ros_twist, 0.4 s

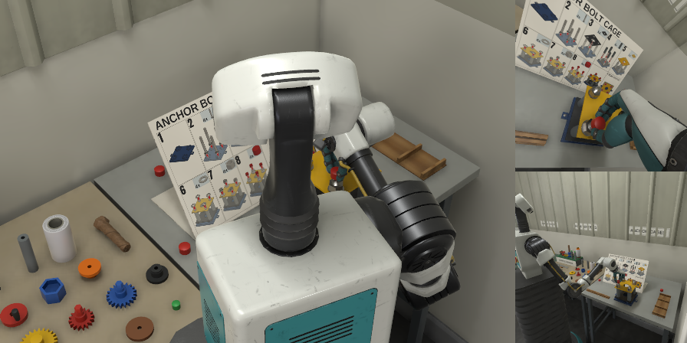R 510 -359 184, -2 0 -100, 100 0 -2, 19, tips 16 29 125, 21 64 126, 4 63 125, -10 41 66, -21 39 60. Base. Camera -539 242 1237, 70 -28 -66, -39 -92 -2

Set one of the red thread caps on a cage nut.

twist: {linear: {x: 0.001, y: 0.001, z: -0.035}, angular: {x: 0.02, y: 0.00, z: 0.00}}
gripper: {position: 0.004}
thumb: {thumb_x: 0.000, thumb_y: 0.000, thumb_z: 0.000}
index: {index_x: 0.000, index_y: 0.000, index_z: 0.000}
middle: {middle_x: 0.000, middle_y: 0.000, middle_z: 0.000}
ring: {ring_x: 0.000, ring_y: 0.000, ring_z: 0.000}
little: {little_x: 0.000, little_y: 0.000, little_z: 0.000}
cmd_vel: {linear: {x: 0.000, y: 0.000}, angular: {z: 0.000}}
